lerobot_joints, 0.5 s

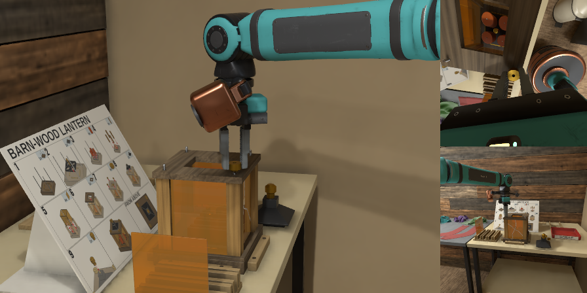R joints 17 -4 98 0 85 -141, 595 -166 212, 0 0 -100, -83 -56 0, 23. Camera 160 847 518, 40 -88 -24, -91 -41 -2
{"j1.pos": 17.3, "j2.pos": -3.8, "j3.pos": 98.4, "j4.pos": -0.1, "j5.pos": 85.0, "j6.pos": -141.2, "grip.pos": 21}

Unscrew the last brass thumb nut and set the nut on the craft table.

{"j1.pos": 17.3, "j2.pos": -3.8, "j3.pos": 98.3, "j4.pos": 0.0, "j5.pos": 85.0, "j6.pos": -154.2, "grip.pos": 12}
